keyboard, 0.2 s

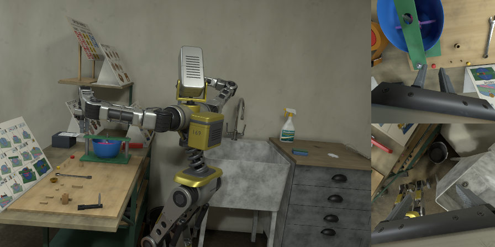R 18 283 1916, 0 100 0, 56 0 83, 110. L -518 400 1541, 0 100 1, -33 1 -94, 29. Base. Camera 580, 2 20 98, 100 -9 0

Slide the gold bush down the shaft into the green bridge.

L> a3 f11 s47 q5 z3
